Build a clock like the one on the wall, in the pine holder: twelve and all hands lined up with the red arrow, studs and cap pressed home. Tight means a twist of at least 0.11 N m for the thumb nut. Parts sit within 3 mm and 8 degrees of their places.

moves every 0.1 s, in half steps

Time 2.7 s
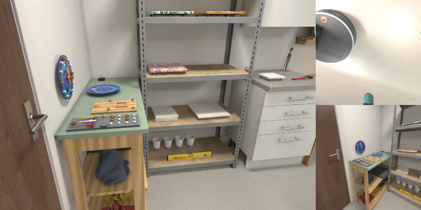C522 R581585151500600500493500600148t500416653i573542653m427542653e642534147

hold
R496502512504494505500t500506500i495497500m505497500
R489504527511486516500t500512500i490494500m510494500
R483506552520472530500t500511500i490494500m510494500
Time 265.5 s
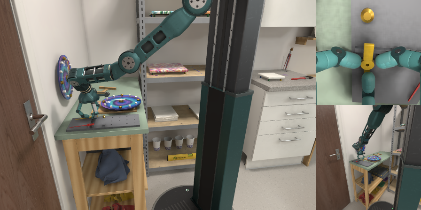C522 R417612486500600499471499404021t500481636i516509636m484509636e474536465

Rt500501500i500500501m499500500
Rt500500501i501501501
Rt500502501i499499501m501499501
Rt500505500i496498500m503498501
Rt500505500
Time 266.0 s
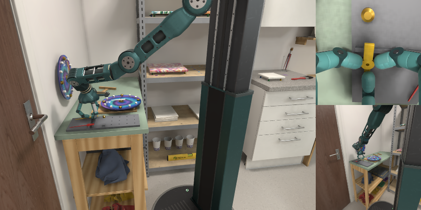C522 R417612486501600499471499404017t500483636i515508636m485508636e474535465

Rt500505500i496498500m504498500
Rt500499500i500500499m504498500
R501502498i500500499m504498500
Rt500501499i498499499m501500500
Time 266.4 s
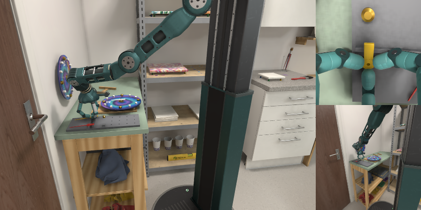C522 R417612486500600499471499404013t500484637i514508636m489506636e474536465

Rt500504498i496498498m501499498
R502500501
R502494501t500503499m501499499
R502486501
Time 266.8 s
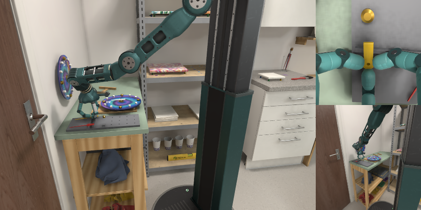C522 R417612486501600499471499404012t500485637i513508637m489506636e475536465

R504478505
R511470516
R529470547500500503500
R551472579499500504500
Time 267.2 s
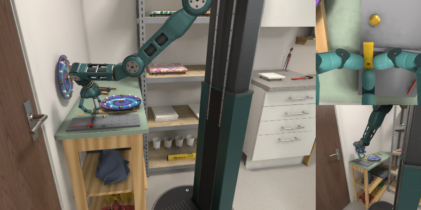C522 R420606491500600499471499404012t500485637i513508637m489506636e480542467

R566474595498500506500
R569474601500500507500
R568474602501500506500
R566474601501502506500
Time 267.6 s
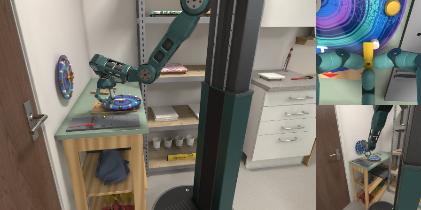C522 R435600513495600498471497404012t500485637i513508637m489506636e494551475

R563476596499502504500
R557480586499500504500
R538496559
R519514527502500501500
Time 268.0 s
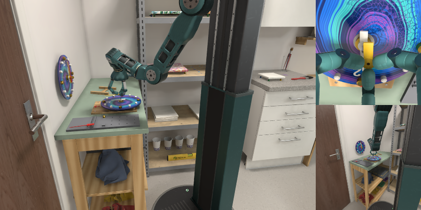C522 R446596531491600497471495404012t500485637i513508637m489506636e501553482

R507514508
R500506500
Ri496497497m501499499
hold
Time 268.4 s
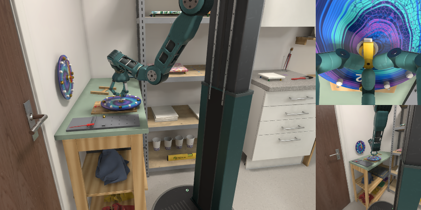C522 R447598532491600498471496404012t500485637i513508637m489506636e502554482

R500498500500502500500
R497500500500510500500
R493502502500516500500
hold
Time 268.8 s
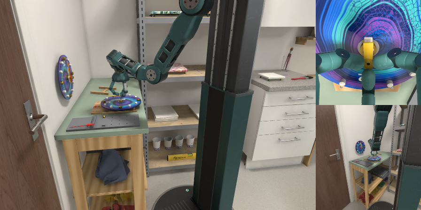C522 R447598532491600499465496406012t500485637i513508637m489506636e501553483

R498502499
R500502500
hold
hold
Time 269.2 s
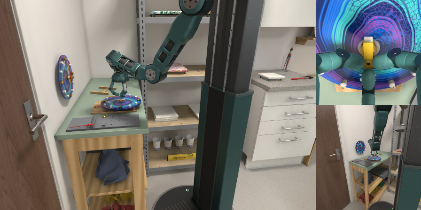C522 R446599532491600499464496407012t500485637i513508637m489506636e501553483

hold
R501506498500502500500
R503512500
hold
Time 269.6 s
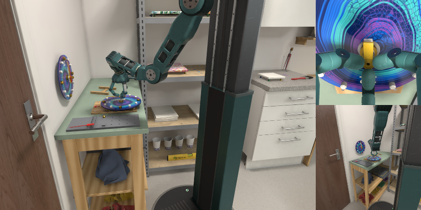C522 R447600532491600499463496407012t500485637i513508637m489506636e501553483

R500504500
hold
hold
R500506500
R500512500
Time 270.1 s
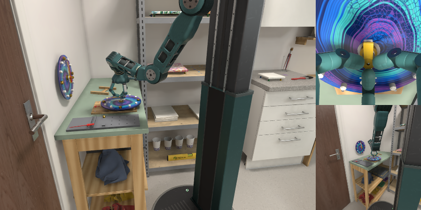C522 R447601532491600499463496407012t500485637i513508637m489506636e501553483

R500514500
R500514500
hold
R500504500i496497497m500499500
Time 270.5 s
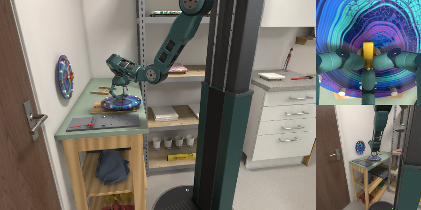C522 R447604532491600499463496407012t500485637i513508637m489506636e501553483

hold
hold
Rt500502499i497498498m500499500
Rt500501500i499499499
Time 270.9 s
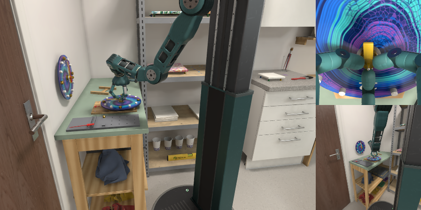C522 R447604532491600499463496407012t500485637i513508637m489506636e501553483

Rt500499500i501500500m499500500
Rt500498500i501501500m499501500
R500502500t500497500i502501500m498501500
Rt500497500i503502500m497502500
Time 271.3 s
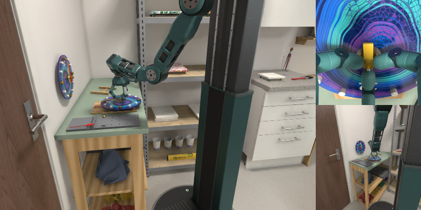C522 R447604532491600499463496407015t500483637i514508637m488507636e501553483

R500492500t500494500i505503500m493504500
R498484499t500494500i506503500m490506501
R498476496m493504501
R495472486
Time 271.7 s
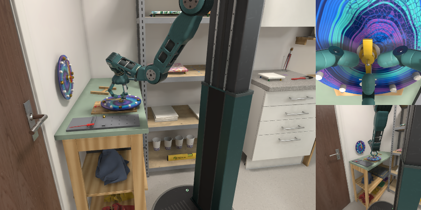C522 R446601532491600499463496407030t500477637i520511637m480512636e501553483

R483476457500498497500
R468484423500496497500
R461492402501496496500
R460496394501496496500
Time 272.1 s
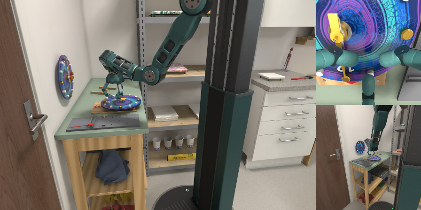C522 R441597517493600499465497406031t500476637i521512637m479512637e498553477

R458500393501496496500
R458504393498496496500
R459510396498496496500
R459516396499496494500
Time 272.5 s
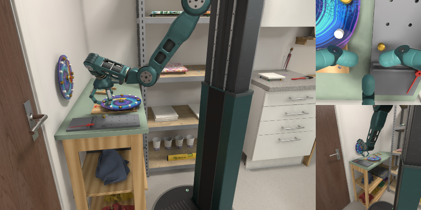C522 R432598494496600499468498405032t500476637i521512637m479512637e492551467

R459522396501496496500
R459528398500496497500
R464530405500496497500
R467530417
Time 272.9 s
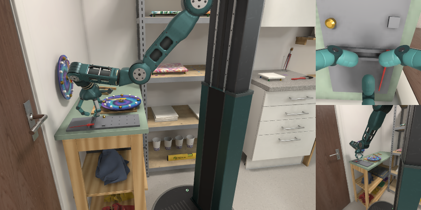C522 R423604471500600500471500404032t500476637i521512637m479512637e484545457

R480532447498498499500
R491530478
R499518494
R500504500
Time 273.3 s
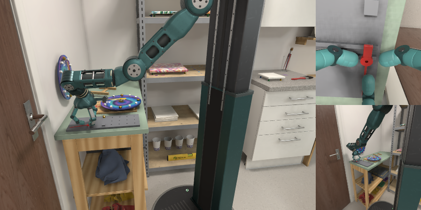C522 R420610464501600500471500404032t500476637i521512637m479512637e480541454

hold
hold
R497506500500504500500t500504500i497498500m503498500
R496512502500506500500t500502499i498499499m502499499
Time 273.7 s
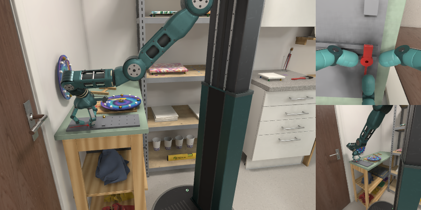C522 R420610464500600499470500405031t500477637i520512637m479512637e479541454

R496510502t500503498i497498498m503498498
R500508500500502500500t500502500i497498500m503498500
R500506500t500501499i498499499m502499499
hold
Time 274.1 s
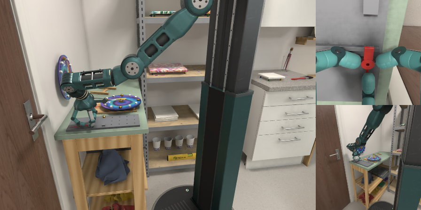C522 R420612464500600499468500405023t500480636i517510636m483510636e478539454

Rt500499500i500500501m501500500
Rt500501500i498499500m502499500
Rt500501501i499500501m501500501
Rt500504501i496498501m503498501
Rt500504501m503498501
Rt500504500i496498500m504498500
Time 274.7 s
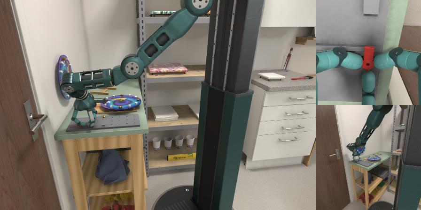C522 R419612464500600499468500405017t500483636i514508637m486508636e478539454

Rt500504500i495497499m504498500
Rt500499500i498499499m504498500
R500500500i500500499m504498501
Rt500501500i498499499m501500500
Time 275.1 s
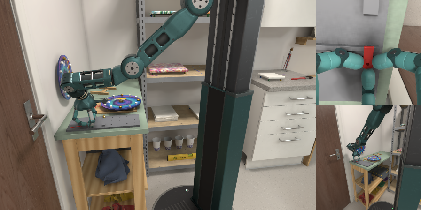C522 R419612464500600499468500405013t500483637i513507637m489506637e478539454

Rt500503498i496498497m502499498
Ri496498498
hold
R500494500
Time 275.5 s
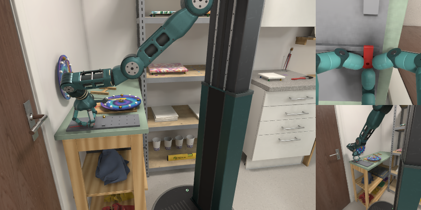C522 R419612464500600499468500405012t500484636i513507637m489506636e478539454

R502486501t500502499
R502478504
R507474513
R517474543499500502500
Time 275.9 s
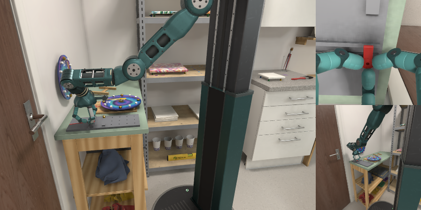C522 R420609465500600499468500405012t500484636i513507637m489506636e480541455

R529478575499498504500
R538482595
R542482603500500503500
R543482606499500504500
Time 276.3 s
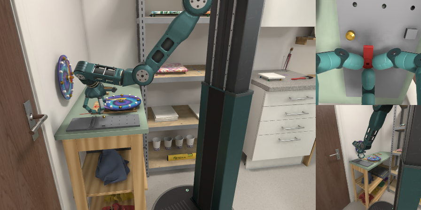C522 R427604482498600499469498405012t500484636i513507637m489506636e489549463

R542482603499498504500
R542482603500498503500
R542484603502500504500
R542484603501500506500
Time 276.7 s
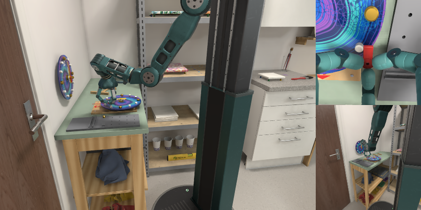C522 R436600505495600498470497405012t500484636i513507637m489506636e497553473

R542482603
R540484599500498503500
R535488587500498503500i495498497m501499499
R522502554
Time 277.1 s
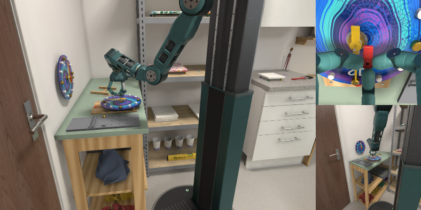C522 R446596529492600497471495404012t500484636i513507637m489506636e501553481

R510516523502500501500
R504514505
hold
R498500499
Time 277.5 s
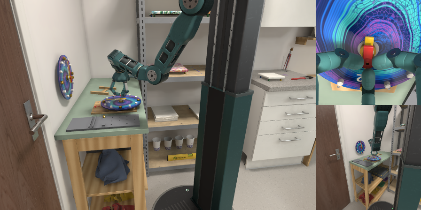C522 R447598532491600498471495404012t500484636i513507637m489506636e502554482

hold
R500500500500502500500
R497504498500504500500
R492506497500504500500
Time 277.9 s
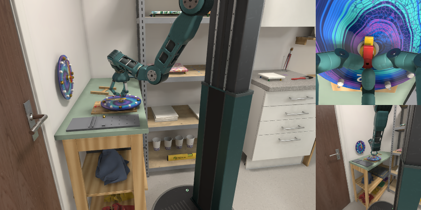C522 R447599532491600498470495405012t500484636i513507637m489506636e502553482

R494508498
R498508499500502500500
R500506500
R500508500
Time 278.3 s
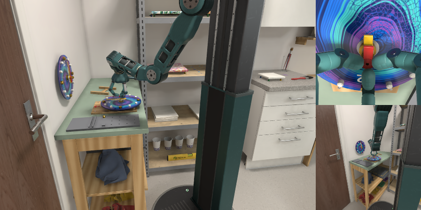C522 R446600532491600498468495405012t500484636i513507637m489506636e501553482

hold
hold
R501504498
R501500498
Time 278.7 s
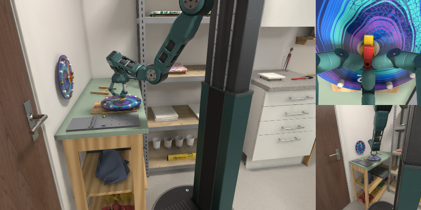C522 R446600532491600498468495405012t500484636i513507637m489506636e501553482

R501496498
R501492498
hold
hold
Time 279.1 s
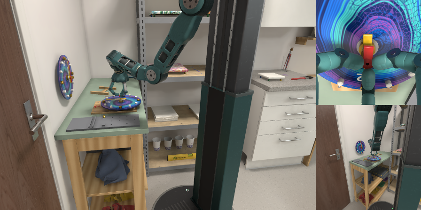C522 R446599532491600498468495405012t500484636i512507637m489506636e501553482

hold
R500502503502498501500
R502504504502494501500
R503506502
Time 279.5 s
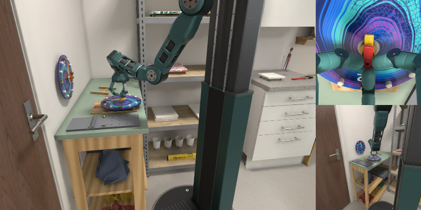C522 R446599532491600498471496405012t500484636i512507637m489506636e502553482

R503506500
R501506498
R500506500
hold
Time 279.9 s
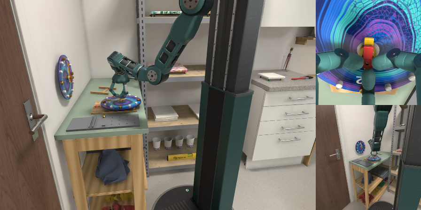C522 R447601532491600498471496404012t500484636i512507637m489506636e502554482

Ri496499497
hold
hold
R500506500
